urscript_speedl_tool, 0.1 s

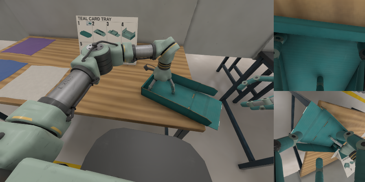R 401 314 237, -52 82 24, -74 -57 34, 79, tips 0 -48 147, 41 24 147, -41 24 147. L 126 459 428, 0 100 0, -7 0 100, 142, tips 0 82 146, 70 -40 147, -73 -40 146. Base. Head 10 48. Camera 1274, 0 75 66, 100 0 0

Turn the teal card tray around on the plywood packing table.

speedl(in_tool([0.000, 0.000, 0.000, 0.00, 0.00, 0.00]), a=5) # right
rq_move(112) # right
set_thumb([0.000, 0.000, 0.000]) # right
set_index([0.000, 0.000, 0.000]) # right
set_middle([0.000, 0.000, 0.000]) # right
speedl(in_tool([-0.002, -0.002, 0.011, 0.00, 0.00, -0.04]), a=5) # left
rq_move(16) # left
set_thumb([0.000, 0.000, 0.000]) # left
set_index([0.000, 0.000, 0.000]) # left
set_middle([0.000, 0.000, 0.000]) # left
set_base([0.000, 0.000, 0.00])
set_head([0.00, 0.00])
